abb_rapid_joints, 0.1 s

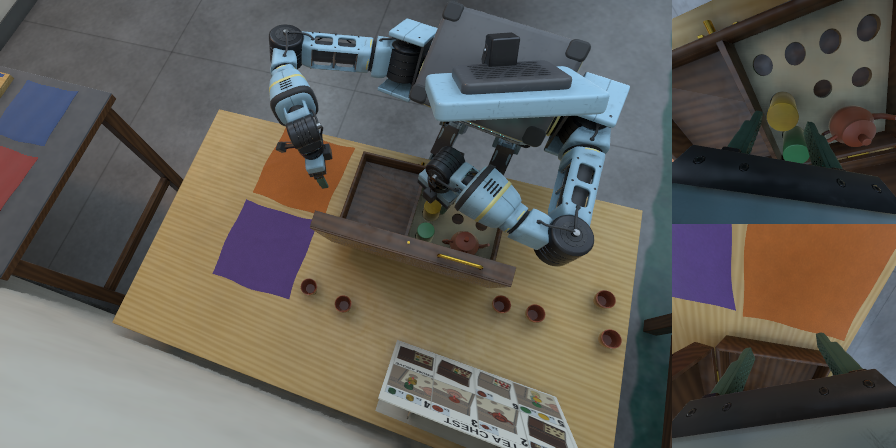R joints 149 68 -104 116 -72 94 102, 438 -331 136, -5 7 -100, -82 -58 0, 87. L joints 127 13 -82 116 96 -96 83, 371 -5 105, 1 -1 -100, 35 94 0, 59. Torso joints 316. Base. Camera 865 98 1222, -26 -27 -93, -49 86 -11
T_ROB_R: MoveAbsJ [149.4,68.0,-104.3,115.6,-71.9,93.8,102.1], vmax, fine, tool0;
T_ROB_R: g_MoveTo 86.6;
T_ROB_L: MoveAbsJ [126.9,13.4,-82.0,115.9,96.4,-96.1,82.6], vmax, fine, tool0;
T_ROB_L: g_MoveTo 58.6;
Set_torso [316.0];
Set_base [0.0,0.0,0.0];

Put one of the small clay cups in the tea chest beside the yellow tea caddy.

T_ROB_R: MoveAbsJ [149.4,67.9,-104.3,115.6,-71.9,93.8,102.2], vmax, fine, tool0;
T_ROB_L: MoveAbsJ [127.9,16.8,-79.7,118.0,98.6,-97.6,79.2], vmax, fine, tool0;
Set_base [0.0,-0.1,0.0];
